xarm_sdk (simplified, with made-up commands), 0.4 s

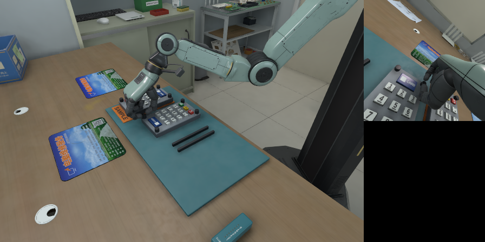R 747 52 39, 0 -2 -100, 88 47 -1, 4, tips 22 40 129, 24 73 131, 8 52 89, -14 49 80. Base. Camera 656 705 522, -6 -78 -62, -100 9 -2
arm.set_servo_cartesian([746.5, 52.3, 39.4, -179.6, 0.8, 118.2])
arm.set_gripper_position(29)
arm.move_thumb(22.1, 39.8, 128.6)
arm.move_index(24.4, 73.4, 130.8)
arm.move_middle(7.9, 52.3, 89.5)
arm.move_ring(-13.5, 48.6, 79.6)
base.move(0.0, 0.0, 0.0)

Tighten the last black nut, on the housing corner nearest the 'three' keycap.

arm.set_servo_cartesian([748.2, 53.3, 39.6, -180.0, 0.0, 151.6])
arm.move_thumb(22.1, 39.2, 128.6)
arm.move_middle(7.9, 52.3, 88.8)
arm.move_ring(-13.5, 48.6, 80.1)
